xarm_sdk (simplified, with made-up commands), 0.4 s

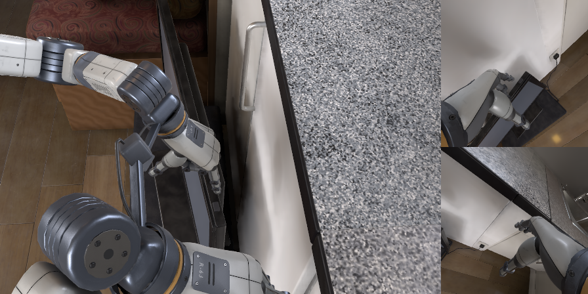R 518 -115 964, 0 0 -100, 100 0 0, 96, tips 15 -12 123, 21 106 124, 4 106 125, -13 107 122, -28 104 102. L 460 153 786, -23 4 -97, -97 9 23, 64, tips 15 12 123, 21 -106 124, 5 -28 83, -8 -23 88, -18 -28 90. Camera 504 -268 1471, 2 58 -81, 100 1 3
right.set_servo_cartesian([518.3, -115.4, 963.8, -180.0, 0.0, 90.0])
right.set_gripper_position(850)
right.move_thumb(14.9, -12.0, 123.1)
right.move_index(21.1, 105.6, 124.3)
right.move_middle(3.9, 106.3, 125.3)
right.move_ring(-12.6, 106.7, 121.6)
right.move_little(-28.2, 104.3, 102.2)
left.set_servo_cartesian([459.9, 153.3, 786.2, 166.4, 0.8, -95.5])
left.set_gripper_position(568)
left.move_thumb(15.0, 12.3, 123.0)
left.move_index(21.1, -105.8, 124.2)
left.move_middle(5.4, -27.7, 82.8)
left.move_ring(-7.8, -23.4, 88.1)
left.move_little(-18.0, -28.4, 90.0)

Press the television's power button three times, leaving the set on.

right.set_servo_cartesian([518.2, -115.4, 963.8, -180.0, 0.0, 90.0])
left.set_servo_cartesian([460.5, 152.1, 774.1, 166.2, 0.6, -96.0])
left.set_gripper_position(578)
left.move_thumb(15.0, 12.0, 123.1)
left.move_index(21.1, -105.7, 124.2)
left.move_middle(5.4, -30.8, 76.1)
left.move_ring(-7.7, -23.1, 80.3)
left.move_little(-15.7, -27.5, 83.9)
